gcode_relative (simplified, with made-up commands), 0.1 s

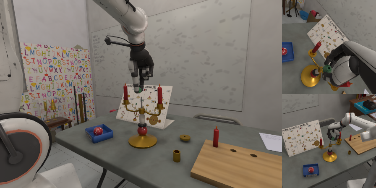R 511 262 293, -2 -2 -100, 70 71 -3, 25, tips 22 43 176, 34 89 178, 9 90 177, -14 60 80, -31 59 72. Base. Camera 127 -311 378, 57 81 -16, 82 -58 -3

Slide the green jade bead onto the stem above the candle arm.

G91 G1 X6.4 Y3.9 Z-6.6 A0.0 B0.0 C0.0 S9.9
